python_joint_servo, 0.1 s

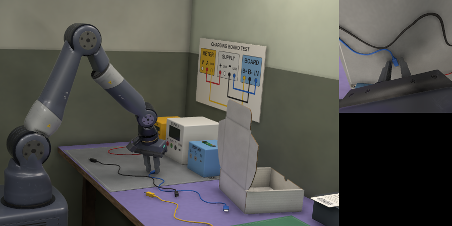R joints -1 31 101 20 34 -49, 514 48 818, 27 19 -94, -57 82 0, 25. Torso joints 394. Base. Camera -301 -1530 1369, 47 86 -19, 88 -47 6
arm.servo_j([-0.013, 0.546, 1.757, 0.342, 0.585, -0.861])
arm.gripper.move(0.025)
torso.move(0.394)
base.move(0.000, 0.000, 0.000)

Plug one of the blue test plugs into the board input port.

arm.servo_j([-0.012, 0.549, 1.755, 0.341, 0.585, -0.862])
arm.gripper.move(0.000)
